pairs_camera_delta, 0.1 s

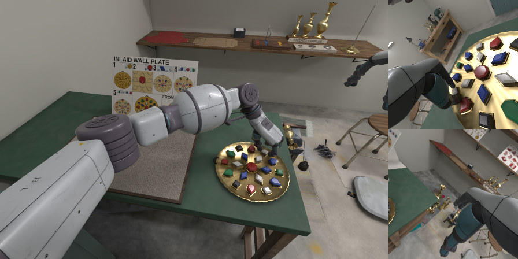R 552 -118 568, 0 74 67, -11 -67 74, 119, tips 21 -13 152, 30 130 154, 6 130 155. L 287 82 721, 21 61 76, -73 -42 54, 10, tips 22 -36 154, 24 -81 155, 9 -53 88. Base. Camera 1433, 0 -74 -67

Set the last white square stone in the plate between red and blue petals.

R: position x=+0 y=+0 z=+0 thumb thumb_x=+0 thumb_y=+0 thumb_z=+0 | L: position x=+0 y=-6 z=-6 grip=+1 thumb thumb_x=+0 thumb_y=+0 thumb_z=+0 index index_x=-1 index_y=+0 index_z=+0 middle middle_x=+0 middle_y=+0 middle_z=+3
